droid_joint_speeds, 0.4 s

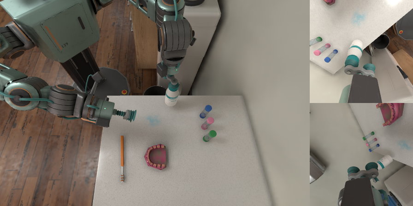R joints 143 21 26 94 -11 3 62, 711 -106 1112, 75 58 -32, -37 -3 -93, 40. L joints 128 -10 6 38 -26 -87 -67, 688 85 1076, 5 -1 -100, -97 25 -5, 0. Torso joints 546. Camera 869 -188 1559, -29 32 -90, 71 70 2

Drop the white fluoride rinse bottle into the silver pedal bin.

[0.00, 0.00, 0.00, -0.01, 0.00, 0.00, 0.00, 0.00, 0.71, 0.02, -0.41, 1.27, -0.39, 0.64, 0.10, 1.00, 0.000]
